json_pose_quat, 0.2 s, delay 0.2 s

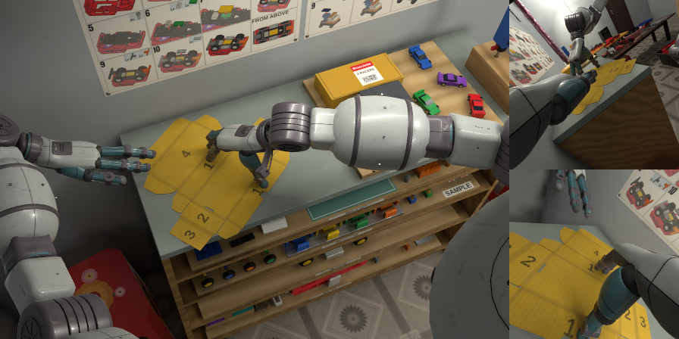R 749 106 819, 3 1 -100, 77 64 3, 119, tips 18 -13 152, 30 130 154, 6 133 154. L 793 410 825, -1 -27 -96, 7 96 -27, 34, tips 72 -128 92, 38 -174 124, 6 -189 126. Base. Camera 62 267 1863, 53 -16 -83, -28 -96 0
{"right": {"position": [0.749, 0.106, 0.819], "rotation": [0.010, 0.422, 0.906, 0.010], "gripper": 0.119, "thumb": [0.018, -0.013, 0.152], "index": [0.030, 0.130, 0.154], "middle": [0.006, 0.133, 0.154]}, "left": {"position": [0.793, 0.410, 0.825], "rotation": [0.002, -0.036, -0.990, 0.137], "gripper": 0.034, "thumb": [0.072, -0.128, 0.092], "index": [0.038, -0.174, 0.124], "middle": [0.006, -0.189, 0.126]}, "base": [0.000, 0.000, 0.000]}

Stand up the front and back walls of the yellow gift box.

{"right": {"position": [0.722, 0.103, 0.814], "rotation": [0.005, 0.505, 0.863, 0.010], "thumb": [0.023, -0.013, 0.152], "middle": [0.006, 0.129, 0.156]}, "left": {"position": [0.793, 0.410, 0.826], "thumb": [0.073, -0.128, 0.092], "index": [0.037, -0.177, 0.120]}}
